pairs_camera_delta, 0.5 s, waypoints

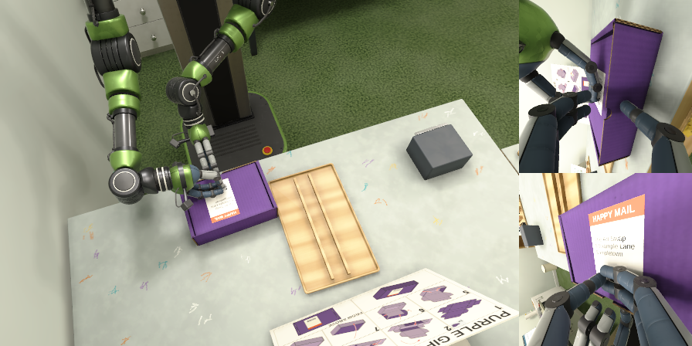R -112 38 1002, 69 20 70, -67 56 49, 0, tips 0 -8 144, 12 1 145, -12 1 145. L -131 0 1036, 34 92 -17, -3 19 98, 40, tips 0 30 145, 12 -28 147, -12 -28 147. Base. Camera 974, -8 -47 -88

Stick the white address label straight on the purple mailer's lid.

R: position x=-41 y=-1 z=-43 rotation rx=+0.2 ry=+0.1 rz=-0.1 grip=+31 thumb thumb_x=+0 thumb_y=-21 thumb_z=+1 index index_x=+0 index_y=+24 index_z=+1 middle middle_x=+0 middle_y=+25 middle_z=+2 | L: position x=+0 y=-35 z=-40 rotation rx=-0.1 ry=+0.0 rz=+0.0 grip=+21 thumb thumb_x=+0 thumb_y=+11 thumb_z=+0 index index_x=+0 index_y=-9 index_z=+0 middle middle_x=+0 middle_y=-9 middle_z=+0 | base forward=+0 left=+0 turn_left=+0.0
